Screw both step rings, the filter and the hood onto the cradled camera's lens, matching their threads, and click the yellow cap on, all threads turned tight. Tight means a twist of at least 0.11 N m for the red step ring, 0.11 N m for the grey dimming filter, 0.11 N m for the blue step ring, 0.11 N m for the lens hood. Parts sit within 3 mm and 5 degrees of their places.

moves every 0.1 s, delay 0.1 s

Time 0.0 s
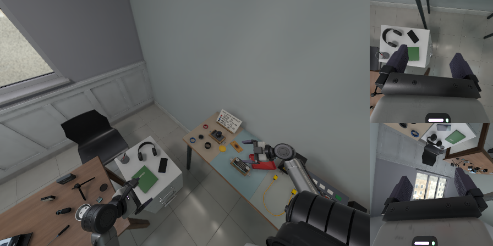C551 R582664327431565532487532406094e625645232 L453657277542572555566517427094e458666186

hold
B500496502
B500485507
B500471515
B500457522
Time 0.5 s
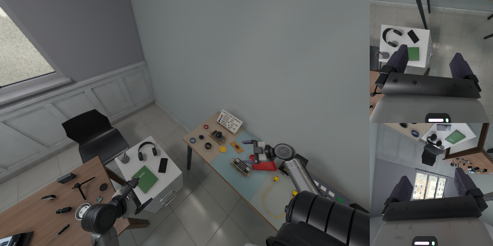C551 R582664328431565531487532406094e625645232 L454657278542572555566517427094e458665186

B499446526
B498440529
B497439530
B496442530
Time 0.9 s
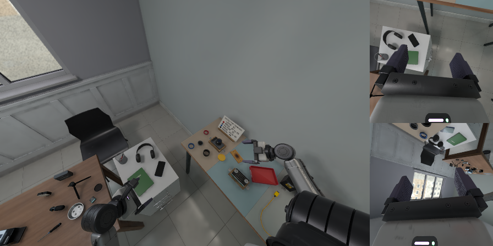C550 R580658332430565531488532406094e622639234 L453652280542572555567517427094e456660187

B495449526
B495459521
B496472515
B498486507
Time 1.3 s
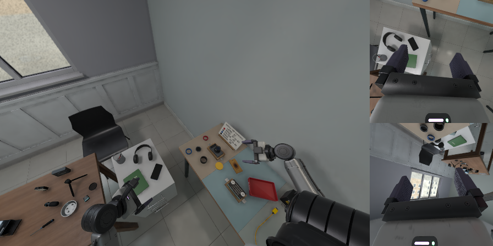C551 R584659331430565531488532406094e626640235 L456653279542572555567517427094e460661187

hold
hold
hold
hold
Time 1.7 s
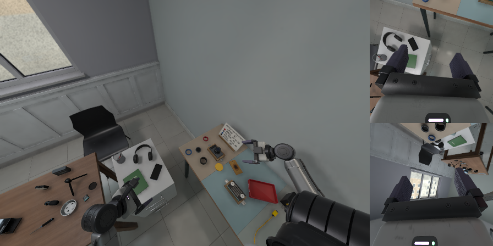C552 R582664327430565531488532406094e626645233 L454657276542572555566517427094e459665185

hold
hold
R498500504503499497500
R495501511508496492500
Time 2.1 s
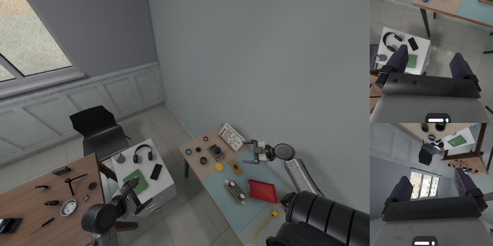C552 R582664328431565531488532406094e626645233 L454657277542572555566517427094e459665185

R487503525517491482500
R480505537525485472500
R475506547527479465500
R473507550525475461468
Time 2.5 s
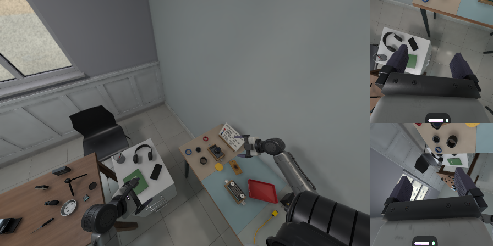C552 R576665340446574541517557419094e627645242 L454657277542572555566517427094e459665185

R472507552521472461500
R472508550515469462500
R472510549508467465500
R473510547502467467500
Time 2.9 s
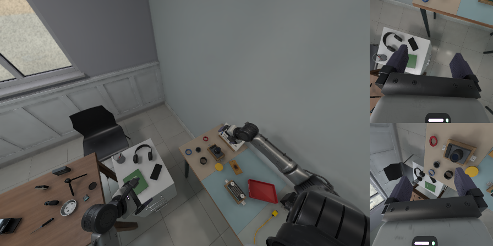C552 R563669361473585546577548457090e628639272 L454657277542572555566517427094e459665185

R476511543497468472500
R478511539493470477500e462486556
R479512535490469481500e449504542
R477515533486467483500e434516533
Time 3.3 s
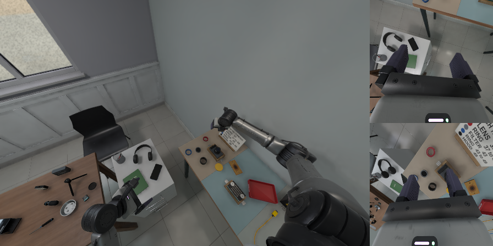C552 R553674379490594532599511499062e616628303 L454657277542572555566517427094e459665185

R478517531483465486500e426514531
R481517522483469491500e437503528
R488515513485477494500
R495510505491487497500
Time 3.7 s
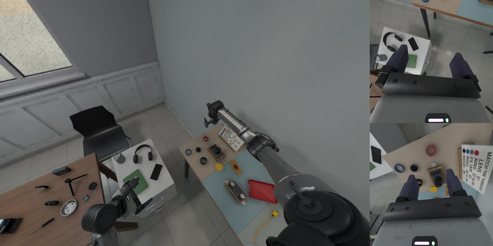C552 R545681391498600506590499543062e589632316 L454657277542572555566517427094e459665185

R498504501496494499500
R500502499499498500500
hold
hold
